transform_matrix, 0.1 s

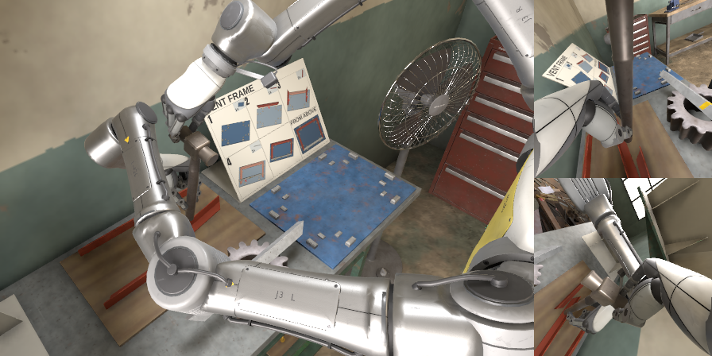R 679 151 385, 42 -2 -91, 7 100 0, 16, tips 15 27 135, 17 70 136, 7 48 68, -11 47 60. L 705 149 176, -26 2 -97, 6 100 0, 6, tips 16 -34 134, 17 -64 135, 7 -48 68, -11 -46 60. Base. Camera 177 543 834, 44 -58 -68, -79 -61 0
right matrix: -0.907 0.066 0.417 0.679 0.062 0.998 -0.024 0.151 -0.417 0.004 -0.909 0.385; gripper: 0.016; thumb: 0.015 0.027 0.135; index: 0.017 0.070 0.136; middle: 0.007 0.048 0.068; ring: -0.011 0.047 0.060
left matrix: -0.963 0.064 -0.261 0.705 0.061 0.998 0.018 0.149 0.261 0.002 -0.965 0.176; gripper: 0.006; thumb: 0.016 -0.034 0.134; index: 0.017 -0.064 0.135; middle: 0.007 -0.048 0.068; ring: -0.011 -0.046 0.060
base: 0.000 0.000 0.000

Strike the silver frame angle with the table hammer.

right matrix: -0.905 0.066 0.419 0.678 0.060 0.998 -0.027 0.151 -0.420 0.001 -0.907 0.386; gripper: 0.015; thumb: 0.015 0.029 0.134; index: 0.017 0.071 0.136; ring: -0.011 0.046 0.060
left matrix: -0.964 0.064 -0.257 0.704 0.061 0.998 0.018 0.148 0.258 0.002 -0.966 0.179; gripper: 0.000; thumb: 0.018 -0.074 0.115; index: 0.025 -0.027 0.114
